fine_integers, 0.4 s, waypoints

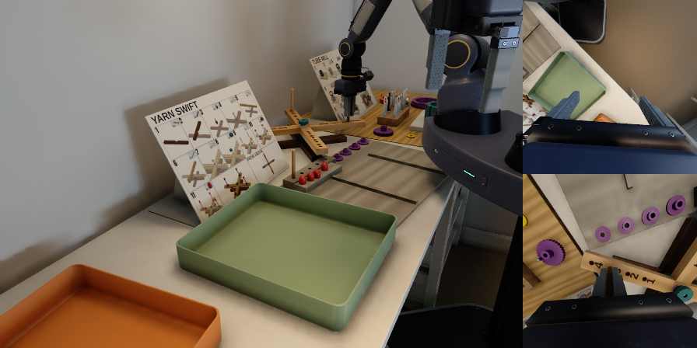R 232 -548 106, -1 1 -100, 91 43 0, 9. L 419 324 405, 0 0 -100, 0 100 0, 110. Base. Camera 749 803 540, -13 -90 -42, -99 16 -3
23207,-54800,10632,-16775,-26417,-132,905,41894,32397,40454,1,-31397,-1,11000,0,0,0

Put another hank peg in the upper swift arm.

23119,-54798,10620,-16769,-26404,-116,2232,41902,32404,40446,1,-31397,-11,11000,-20,-17,2
